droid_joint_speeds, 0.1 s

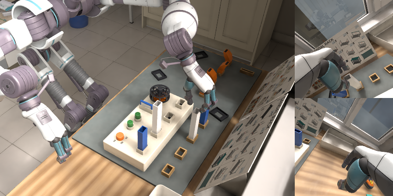R joints 142 92 -88 107 -103 76 -150, 642 -623 235, 0 0 -100, 97 -26 0, 45, tips 22 26 153, 30 90 155, 6 91 155. L joints 136 7 -90 70 66 -79 65, 912 -165 219, -1 0 -100, -100 0 1, 34, tips 21 -30 153, 34 -85 155, 9 -85 154. Torso joints 294. Base. Camera 1240 -1024 1077, -40 62 -68, 83 55 1

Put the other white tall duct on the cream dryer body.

[0.00, 0.00, 0.00, 0.00, 0.00, 0.00, 0.00, 0.63, 0.000, 0.000, 0.000, 0.000, 0.000, 0.000, 0.000, 0.000, 0.000, 0.00, 0.00, 0.00, 0.00, 0.00, 0.00, 0.00, 0.71, 0.000, 0.000, 0.000, 0.000, 0.000, 0.000, 0.000, 0.000, 0.000, 0.000, 0.000, 0.000, 0.00]
